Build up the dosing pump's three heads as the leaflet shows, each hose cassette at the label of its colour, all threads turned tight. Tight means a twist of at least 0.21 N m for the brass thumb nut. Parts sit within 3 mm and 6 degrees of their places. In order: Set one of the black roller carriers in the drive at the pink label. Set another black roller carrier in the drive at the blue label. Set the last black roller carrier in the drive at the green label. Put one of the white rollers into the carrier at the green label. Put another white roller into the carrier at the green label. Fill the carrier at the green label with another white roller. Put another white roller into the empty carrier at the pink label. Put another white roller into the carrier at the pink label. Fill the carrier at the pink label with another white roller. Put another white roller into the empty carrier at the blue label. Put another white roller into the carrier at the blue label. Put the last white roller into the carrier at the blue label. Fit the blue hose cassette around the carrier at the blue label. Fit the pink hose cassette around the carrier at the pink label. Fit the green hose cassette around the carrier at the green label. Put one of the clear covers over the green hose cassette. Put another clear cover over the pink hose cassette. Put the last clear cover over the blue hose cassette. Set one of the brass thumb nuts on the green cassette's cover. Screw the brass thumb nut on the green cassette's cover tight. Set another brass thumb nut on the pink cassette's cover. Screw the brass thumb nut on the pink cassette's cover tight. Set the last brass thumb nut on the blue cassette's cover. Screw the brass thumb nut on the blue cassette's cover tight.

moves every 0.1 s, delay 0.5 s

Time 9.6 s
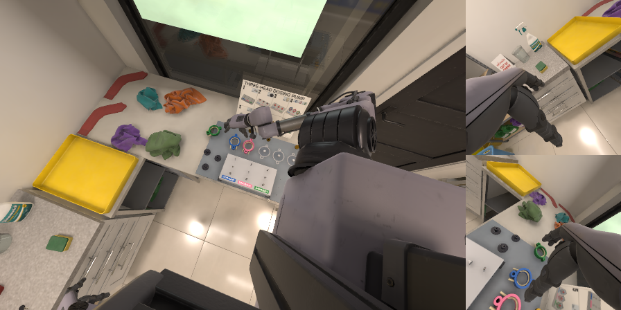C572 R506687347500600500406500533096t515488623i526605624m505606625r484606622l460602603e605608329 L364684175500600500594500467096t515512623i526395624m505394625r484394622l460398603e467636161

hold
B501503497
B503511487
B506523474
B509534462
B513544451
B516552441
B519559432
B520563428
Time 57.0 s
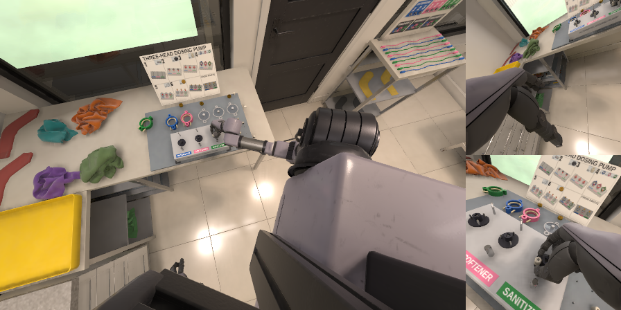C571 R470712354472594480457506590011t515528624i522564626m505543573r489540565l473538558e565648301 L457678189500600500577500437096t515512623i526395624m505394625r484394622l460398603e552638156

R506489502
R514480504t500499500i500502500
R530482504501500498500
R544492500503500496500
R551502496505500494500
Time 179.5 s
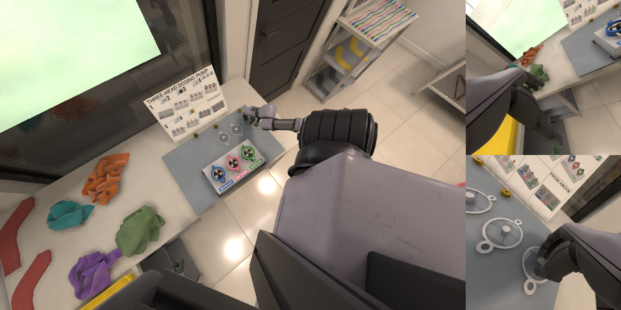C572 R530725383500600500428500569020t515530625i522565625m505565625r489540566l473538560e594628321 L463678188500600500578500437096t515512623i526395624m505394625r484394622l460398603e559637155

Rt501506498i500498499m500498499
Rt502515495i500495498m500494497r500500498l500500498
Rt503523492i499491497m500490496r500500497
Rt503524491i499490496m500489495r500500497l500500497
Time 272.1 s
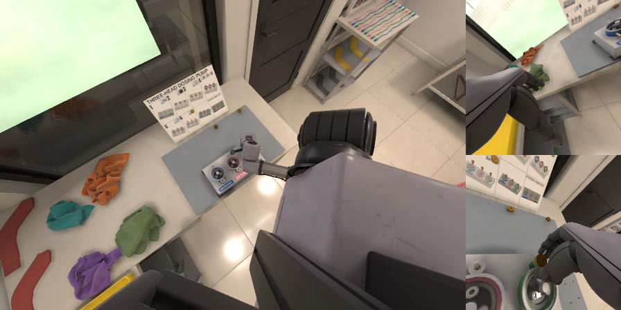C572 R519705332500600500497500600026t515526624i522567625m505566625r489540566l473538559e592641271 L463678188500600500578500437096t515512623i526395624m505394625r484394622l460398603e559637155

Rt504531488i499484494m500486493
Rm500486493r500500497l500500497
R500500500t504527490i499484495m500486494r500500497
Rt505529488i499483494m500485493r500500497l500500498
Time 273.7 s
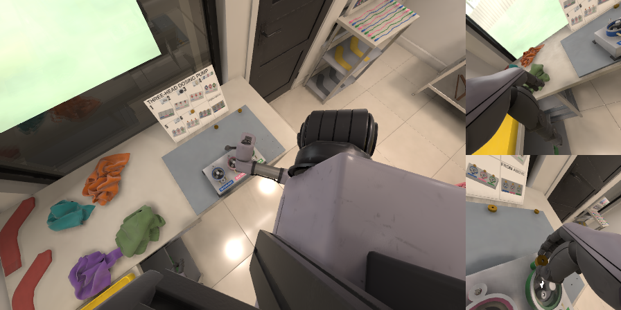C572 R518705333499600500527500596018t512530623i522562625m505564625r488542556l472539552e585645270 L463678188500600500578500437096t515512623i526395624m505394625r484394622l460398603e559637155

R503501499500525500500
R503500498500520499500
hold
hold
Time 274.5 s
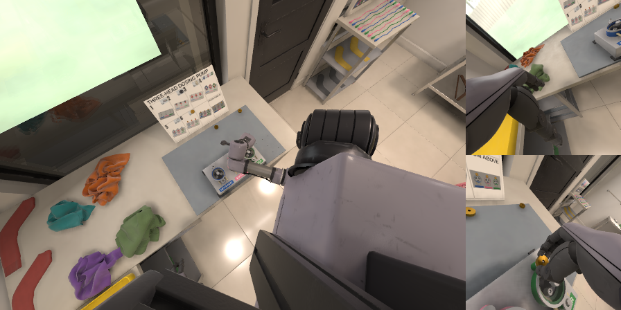C572 R518705333499600501550500586018t512530624i522561625m505565626r488543556l472540551e578648271 L463678188500600500578500437096t515512623i526395624m505394625r484394622l460398603e559637155

Rt512530488
hold
Rt513530488
hold
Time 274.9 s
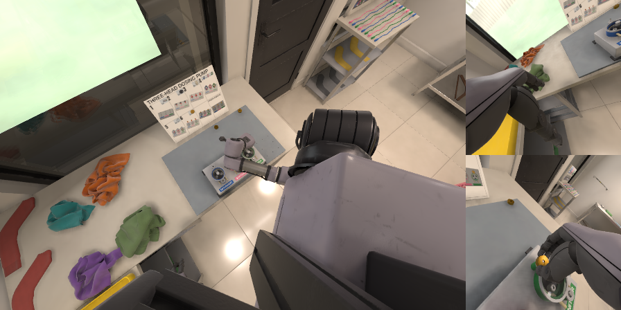C572 R518705333499600501568500574018t511530624i522561625m505565626r488543556l472540551e573649273 L462678188500600500578500437096t515512623i526395624m505394625r484394622l460398603e559637155

Rt510523492i499490497m500485494
Rt503508498i500497499m500495498
Rt499500500i500500499m500501500
R503501497t499500500i500500499
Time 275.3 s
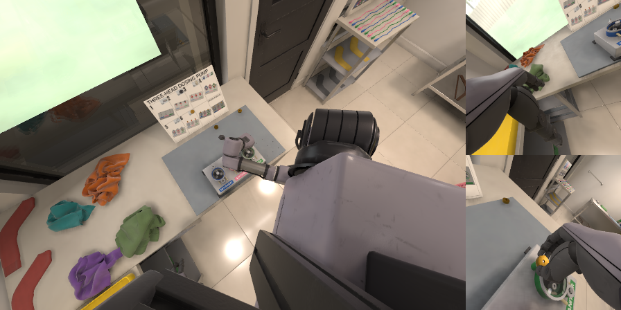C572 R518705333499600500570500572018t511530624i522561625m505565626r488543556l472540551e572649274 L463678188500600500578500437096t515512623i526395624m505394625r484394622l460398603e559637155

Rt499500500i500499500
Rt500499500i500499500m500502500
Rt500497500i500501500m500504500
Rt501493500i501505500m500506500r500499503l500499502
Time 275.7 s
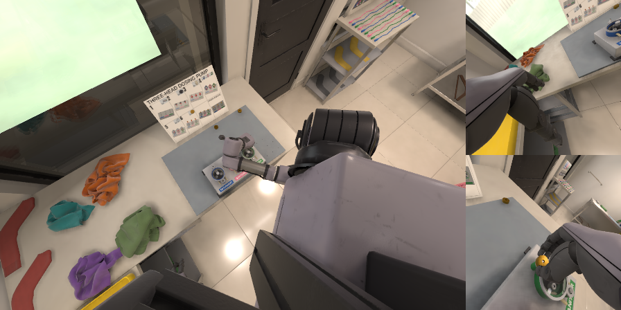C572 R519705333500600500570500571020t512528624i522563625m505564626r488543556l472540551e572649274 L463678188500600500578500437096t515512623i526395624m505394625r484394622l460398603e559637155

Rt502494500i501509500m500506500r500497506l500499504
Rt503496500i501507500r500497507l501498505
Ri500502500m500501500r500499506l500499505
Rt502500500r500500504l500499504
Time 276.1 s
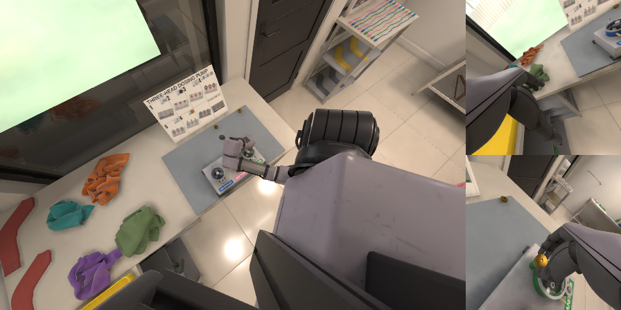C572 R519705332500600500571500571024t511527624i522565625m505566626r488543556l472540551e572649274 L463678188500600500578500437096t515512623i526395624m505394625r484394622l460398603e559637155

hold
hold
Rr500500501
hold
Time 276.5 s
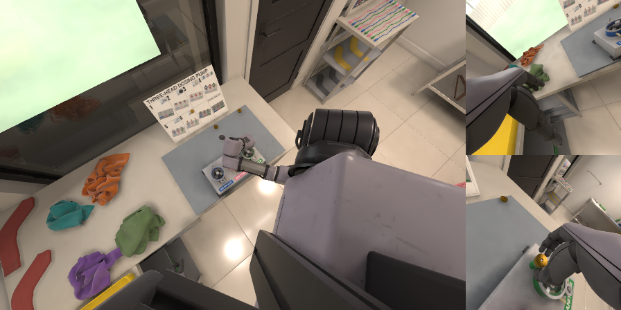C572 R519705332500600500571500571037t514521624i523573625m505573626r489540562l473538556e571649274 L463678188500600500578500437096t515512623i526395624m505394625r484394622l460398603e559637155

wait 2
R500498500
R500490502
R500482506
R499485514500498500500
R499493521500495500500
R499500523500489500500
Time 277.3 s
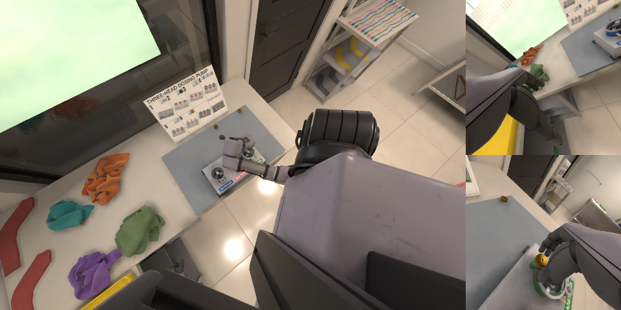C572 R519705332500600500571500571037t515521624i523572625m505573626r489540566l473537559e571649274 L463678188500600500578500437096t515512623i526395624m505394625r484394622l460398603e559637155

R499504523500484500500
R499508527500481500500
R498511533500481500500
R498511539501480500500
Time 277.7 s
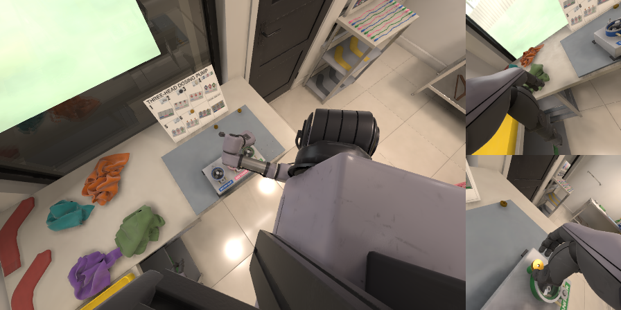C572 R519700335500600500570500571037t515521624i523572625m505572626r489540566l473537559e572649277 L463678188500600500578500437096t515512623i526395624m505394625r484394622l460398603e559637155

R498512539501481501500
R498513538500481501500
R498512539500481500500
R498512541500480500500
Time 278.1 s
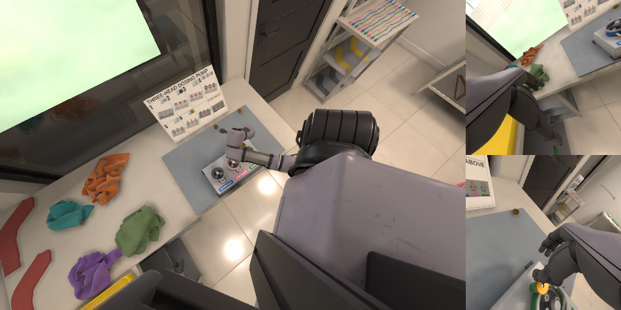C572 R518701345500600499554500584037t515521624i523572625m505572626r489540566l473537559e577648286 L463678187500600500578500437096t515512623i526395624m505394625r484394622l460398603e559637155

R498512541500480501500
R498513540501481501500
R497513539501481501500
R497513539500480501500
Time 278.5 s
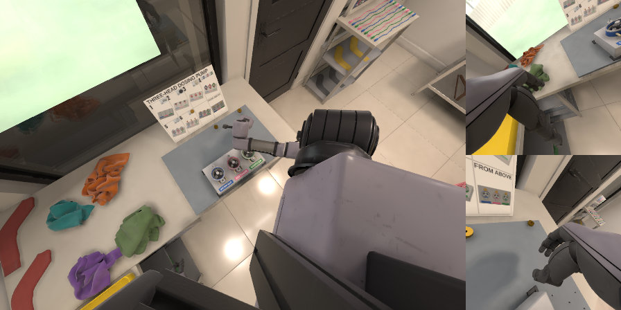C572 R517707361500600500529500596037t515521624i523572625m505572626r489540566l473537559e582643300 L463678188500600500578500437096t515512623i526395624m505394625r484394622l460398603e559637155

R498512538500481500500
R498511534501481500500
R498510528500481501500
R499508523500484501500
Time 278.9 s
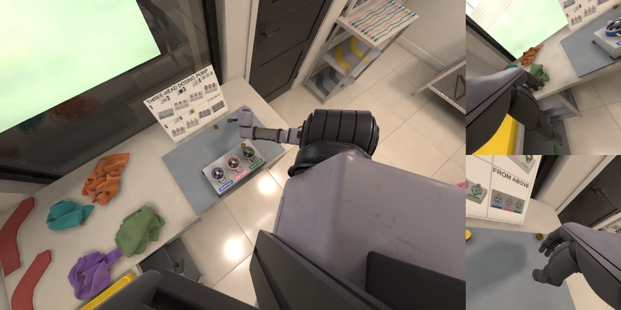C572 R517712378500600500501500600037t515521624i523572625m505572626r489540566l473537559e584638313 L463678188500600500578500437096t515512623i526395624m505394625r484394622l460398603e559637155

R499506520501488500500
R499509517
R499511515500498500500
R499508509
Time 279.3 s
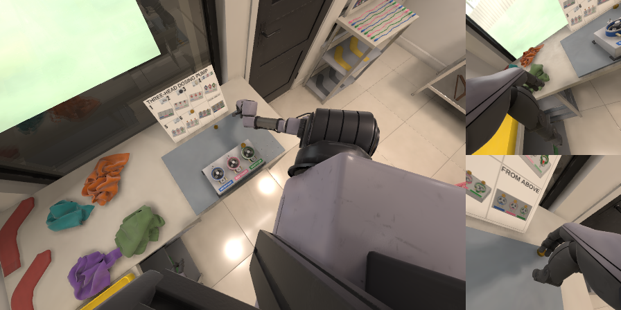C572 R516717394501600500473500596037t515521624i523572625m505572626r489540566l473537559e580635322 L463678188500600500578500437096t515512623i526395624m505394625r484394622l460398603e559637155

hold
hold
hold
hold
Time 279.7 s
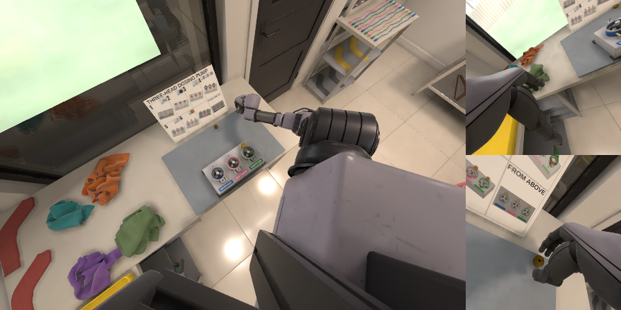C572 R515720402500600500456500590037t515521624i523572625m505572626r489540566l473537559e574635326 L463678188500600500578500437096t515512623i526395624m505394625r484394622l460398603e559637155

R500505500
R501510500t500501500i500499500m500498500
R500510499t500505500i500496500m500494500
R500507499
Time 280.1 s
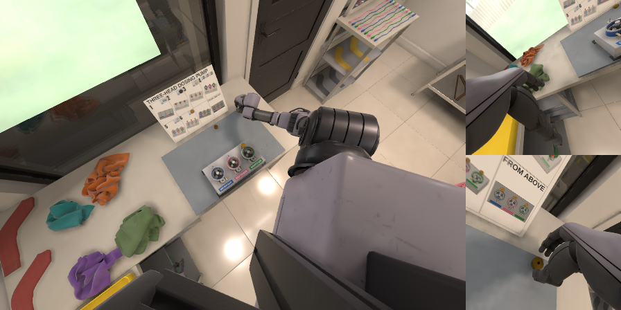C572 R515722405500600500456500590037t515521624i523572625m505572626r489540566l473537559e571636326 L463678188500600500578500437096t515512623i526395624m505394625r484394622l460398603e559637155

Rt500504500i500496500m500494499
Rt500504500i500496500m500494499
R500500500i500496500m500495500
Rt500499500i500496500m500501500
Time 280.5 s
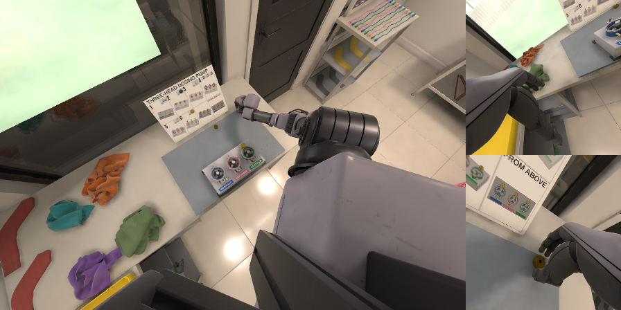C572 R515725405500600500456500590035t515522624i523571625m505571626r489540566l473537559e569636326 L463678188500600500578500437096t515512623i526395624m505394625r484394622l460398603e559637155

Ri500496500m500501500
Rt500501500i500501500m500499500
Rt501509499i500499500m500495499r500500499
Rt501511498i500496499m500494498r500500497l500500497
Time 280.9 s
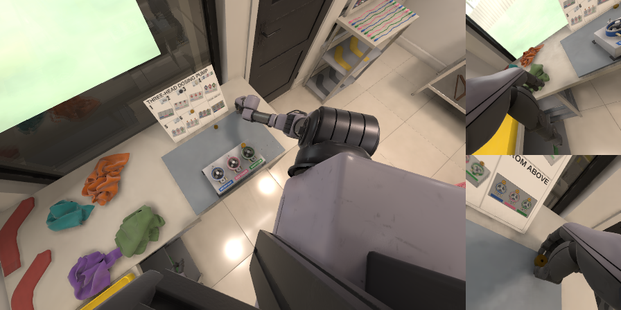C572 R515726405500600500456500590024t515527624i522566625m505564625r489540566l473537559e567637325 L463678188500600500578500437096t515512623i526395624m505394625r484394622l460398603e559637155

Rt500508498i500496499
Rt500508498m500494498r500500497
Rt500510497i500496498r500500497l500500498
Rt500511497i500495498m500493497l500500498
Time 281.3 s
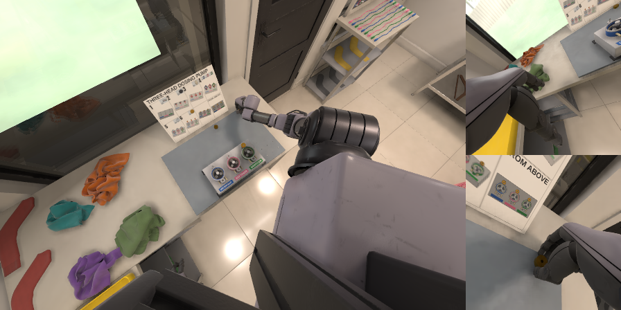C572 R515726405500600500456500590024t515526624i522564625m505564626r489540566l473537559e567637325 L463678188500600500578500437096t515512623i526395624m505394625r484394622l460398603e559637155

R500499500r500500497l500500498
R500491496i500496499l500501498
R500484492500499500500t501511497r500501497l500501498
R500484487500493500500
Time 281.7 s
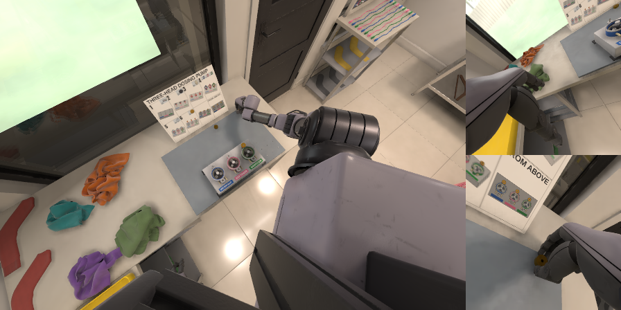C572 R515726405500600500456500590021t515528624i522564625m505563625r489540562l473537556e567637325 L463678188500600500578500437096t515512623i526395624m505394625r484394622l460398603e559637155

R499489485500486500500t501513497i500495499m500493497r500501498l500501498
R499492485500477500500t501514496i500494499m500492497r500501499
R500493486500470500500t501516495i499493498m500491496r500501499l500501499
R500493485500466501500r500501499l500501499
